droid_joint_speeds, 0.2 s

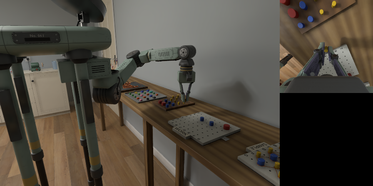R joints -44 110 75 114 65 95 47, 621 -124 91, 0 1 -100, 86 -52 -1, 9. Torso joints 581. Base. Camera 6 -788 383, 44 86 -28, 88 -46 -4

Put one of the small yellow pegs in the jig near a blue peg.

[0.46, 0.01, -0.01, 0.16, -0.03, -0.07, -0.61, 1.00, 0.010, 0.000, 0.000, 0.00]
